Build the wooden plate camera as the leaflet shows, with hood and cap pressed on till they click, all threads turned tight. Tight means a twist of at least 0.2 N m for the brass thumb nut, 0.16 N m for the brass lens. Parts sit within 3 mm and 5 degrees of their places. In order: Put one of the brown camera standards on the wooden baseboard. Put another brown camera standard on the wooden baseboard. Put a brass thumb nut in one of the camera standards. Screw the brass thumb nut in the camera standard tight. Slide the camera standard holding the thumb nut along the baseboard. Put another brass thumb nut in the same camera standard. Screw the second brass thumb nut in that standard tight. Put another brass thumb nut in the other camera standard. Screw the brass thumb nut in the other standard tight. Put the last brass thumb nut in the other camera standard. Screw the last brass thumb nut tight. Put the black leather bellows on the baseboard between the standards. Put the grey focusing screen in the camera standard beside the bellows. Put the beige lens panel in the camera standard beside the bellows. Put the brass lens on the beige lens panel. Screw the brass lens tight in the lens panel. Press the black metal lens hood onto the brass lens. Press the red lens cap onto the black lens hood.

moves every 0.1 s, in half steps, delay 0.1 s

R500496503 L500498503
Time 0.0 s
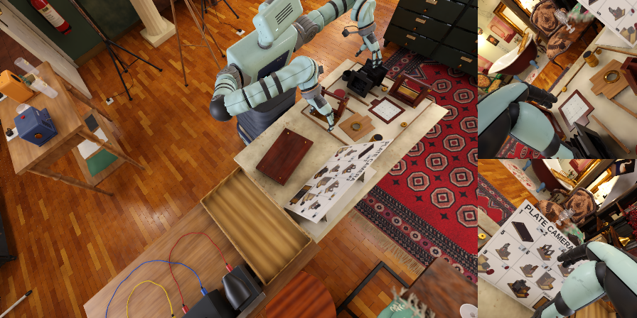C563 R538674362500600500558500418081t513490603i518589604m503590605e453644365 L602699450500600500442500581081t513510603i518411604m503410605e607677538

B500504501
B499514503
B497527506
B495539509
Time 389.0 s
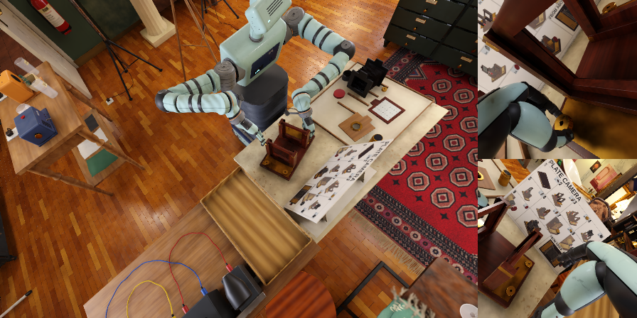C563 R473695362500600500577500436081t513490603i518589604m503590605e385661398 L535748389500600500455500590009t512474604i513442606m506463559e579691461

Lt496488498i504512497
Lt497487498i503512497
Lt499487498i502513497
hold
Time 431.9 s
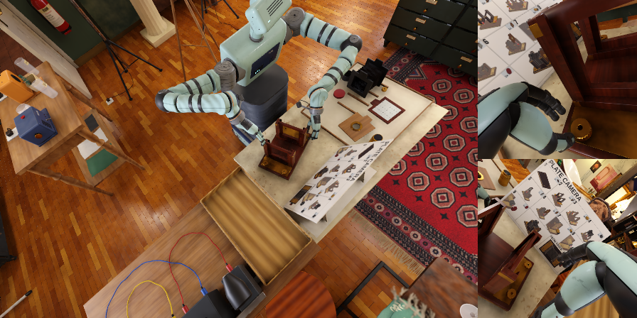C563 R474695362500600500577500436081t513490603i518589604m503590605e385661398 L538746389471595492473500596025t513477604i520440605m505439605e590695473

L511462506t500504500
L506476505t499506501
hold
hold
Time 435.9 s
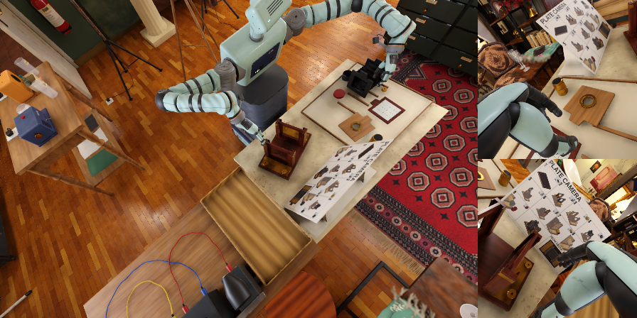C563 R474695362500600500577500436081t513490603i518589604m503590605e385661398 L614712432469595497491500600021t513484604i513438605m505463563e605679526

L590504553500506500500
L590512550501506498500
L578534543501506498500
L559564534501504498500e503546462
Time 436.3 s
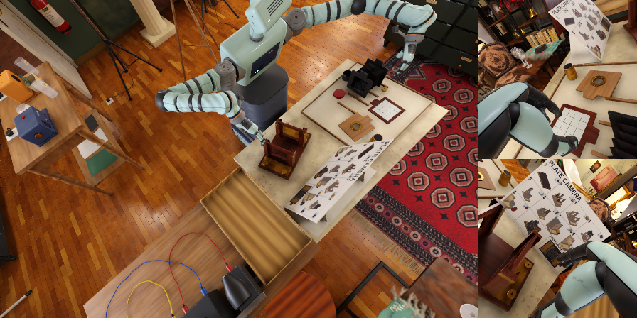C563 R474695363500600500577500436081t513490603i518589604m503590605e385661398 L637714445468595498497501600021t513484604i513438605m505463563e605681524

L536586522e500556470
L514594508e497554480
L500582503
L496566502
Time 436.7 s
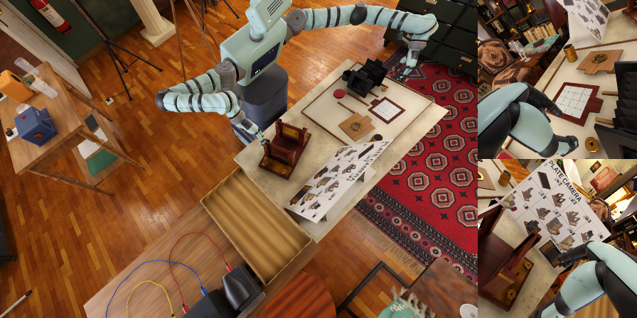C563 R474694362500600500577500436081t513490603i518589604m503590605e384660398 L646728450468595499499501600021t513484604i513438605m505463563e605691519

L497538500
L497514500
hold
hold
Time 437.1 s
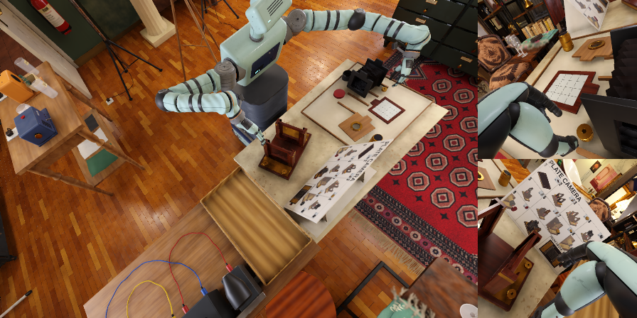C563 R474695362500600500577500436081t513490603i518589604m503590605e384661398 L647741450469595499498500600021t513484604i513438605m505463563e605696519

hold
hold
L497496500
L496496499500502500500
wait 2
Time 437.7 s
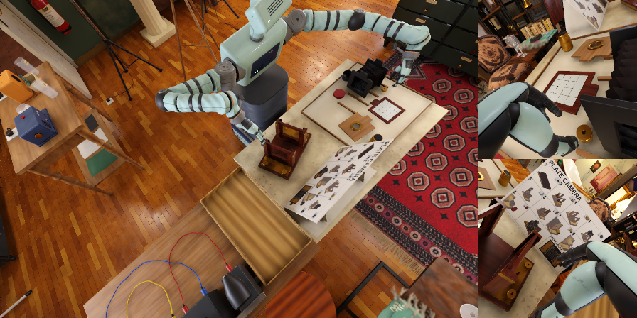C563 R474695363500600500577500436081t513490603i518589604m503590605e385661398 L646741450469595499499500600021t513484604i513438605m505463563e605696518

L496500502500498500500
L488522503500492500500t500498500i500502500m500500499
L481546506501486498500t500494499i500507499m500500498
L481550506t499500500i499500500m500501500
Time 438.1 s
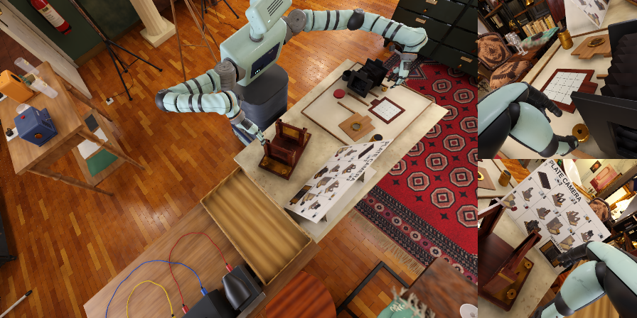C563 R474695362500600500577500436081t513490603i518589604m503590605e385661398 L645745450469595499495500600020t513483604i513439605m505463562e605697520

L483542502500496500500m500500501
L490524500t500503501m500500501
hold
Li500499500
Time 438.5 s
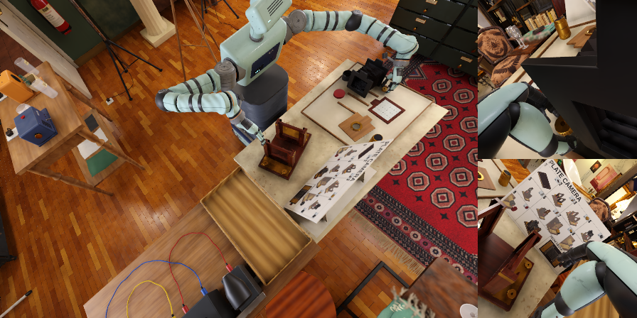C563 R474695362500600500577500436081t513490603i518589604m503590605e385661398 L642753450469595498492499600020t513484604i512438605m505464562e604702524

hold
Lt500496500i500503500
Lt500494500i500505500
Lt500494500i500505500
Lt500494500i500505500
Lt500495500i500505500
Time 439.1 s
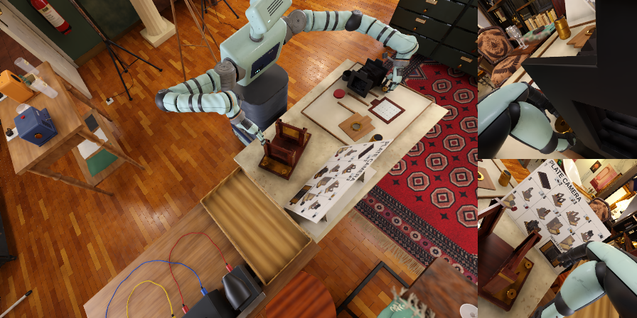C563 R474695362500600500577500436081t513490603i518589604m503590605e385661398 L642753450469595498492499600014t513479605i513442605m505464562e604702524

Lt500500499i500503500
Lt500495499i501505499m500500499
Lt501490497i502510497m500500497
Lt501486496i502513496
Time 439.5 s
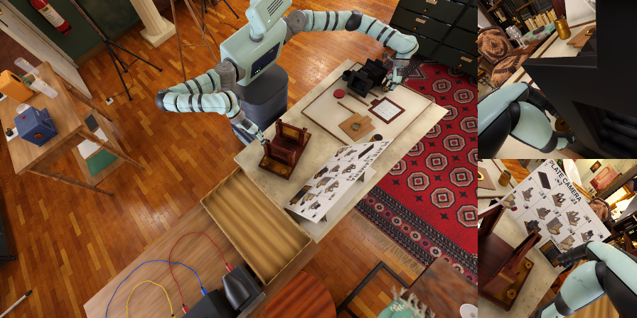C563 R474695362500600500577500436081t513490603i518589604m503590605e385661398 L642753450469595498492499600011t513477605i513444606m505464562e604702524

Lt501486496m500500497
Lt501486496i502513496m500500497
hold
Lm500500497
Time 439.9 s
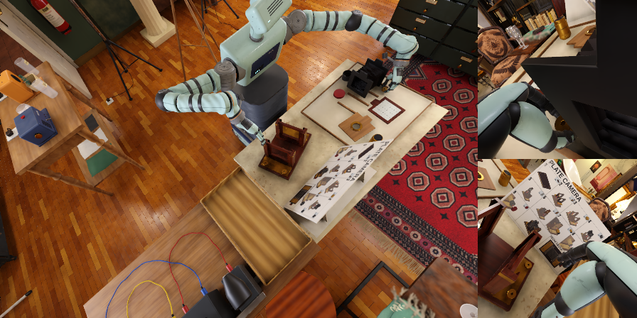C563 R474695363500600500577500436081t513490603i518589604m503590605e385661398 L642753450469595498492499600010t513476604i513445605m505463558e604702524

L499492502
L503468502
L509440502m500500498
L506414502
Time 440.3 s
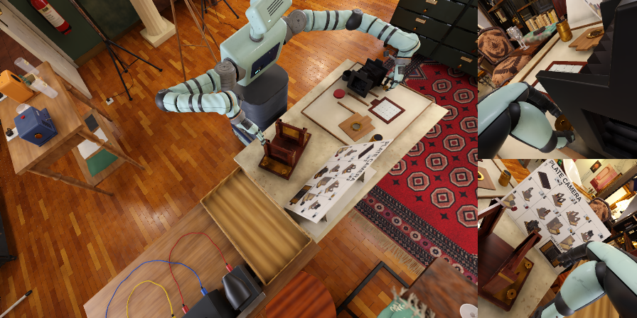C563 R474695362500600500577500436081t513490603i518589604m503590605e385661398 L643750450469595498492499600010t513476604i514445605m505463556e604700524

L502398504e506450502
L498394503t502486496i501513496m500499498e506448499
L499398502
L499416502
